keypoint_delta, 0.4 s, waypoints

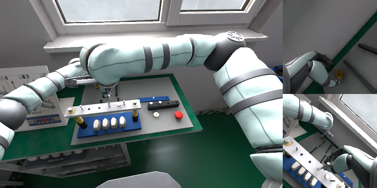R -119 321 264, -9 98 -17, -16 15 98, 4, tips 13 32 105, 20 45 105, 5 52 106. L -277 489 518, 0 100 0, 13 0 -99, 44, tips 13 -11 105, 20 -67 105, 5 -67 105. Base. Head -9 41. Camera 550, 2 76 65, 100 -2 0

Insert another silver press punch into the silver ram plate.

R508506511490497492491497483t500515495i499496497m500490495 L501500500499500505500500496t500500500i500500500m500500500 B500500500
